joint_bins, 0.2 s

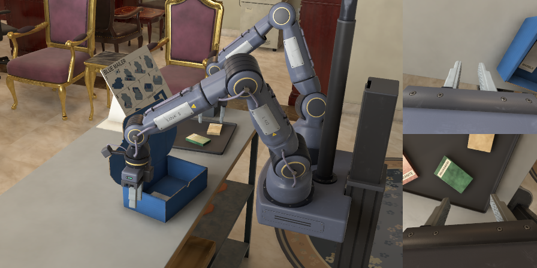R joints -20 27 -19 107 -20 46 80, 452 -214 117, 7 -5 -100, -89 -45 -3, 73. L joints 24 22 -3 92 -19 55 -12, 445 441 138, 7 1 -100, 11 -99 0, 30. Torso joints 534. Base. Camera -143 1520 945, 31 -84 -44, -94 -35 2

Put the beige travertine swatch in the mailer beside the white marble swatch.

154 131 126 114 141 132 109 170 128 128 128 128 128 128 128 70 128 128 128 128
